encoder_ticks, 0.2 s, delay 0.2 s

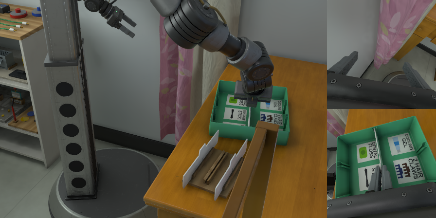R joints 40 40 -73 62 -39 14 -156, 517 -269 822, 18 62 -77, 96 -28 0, 4. L joints -58 30 -17 103 23 5 -158, 129 363 831, 77 -4 -64, -6 -100 -2, 110. Torso joints 930. Base. Camera 149 -1378 1526, 6 84 -54, 100 -7 0
2504,2500,1218,2748,1608,2207,272,4,1391,2388,1858,3224,2311,2101,252,110,930,0,0,2048

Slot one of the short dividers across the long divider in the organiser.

2504,2498,1216,2745,1607,2206,272,26,1391,2388,1858,3225,2311,2100,252,110,930,0,0,2048
